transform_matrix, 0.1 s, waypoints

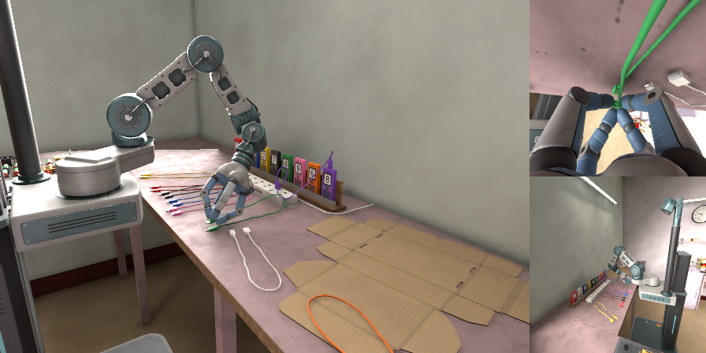R 324 -141 41, -67 -27 -69, -19 -84 51, 9, tips 0 -21 155, 18 0 155, 0 8 152, -9 0 152. Base. Camera -40 -921 416, 54 79 -30, 83 -56 1
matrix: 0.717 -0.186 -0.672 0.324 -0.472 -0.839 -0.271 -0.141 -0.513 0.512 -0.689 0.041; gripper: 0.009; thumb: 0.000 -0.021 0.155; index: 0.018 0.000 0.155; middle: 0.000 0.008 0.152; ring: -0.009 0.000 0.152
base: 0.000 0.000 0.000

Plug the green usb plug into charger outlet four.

matrix: 0.782 -0.303 -0.545 0.341 -0.472 -0.859 -0.198 -0.116 -0.408 0.412 -0.815 0.071; gripper: 0.000; thumb: 0.000 0.002 0.142; index: -0.015 -0.001 0.131; middle: 0.000 -0.018 0.131; ring: 0.018 0.000 0.131
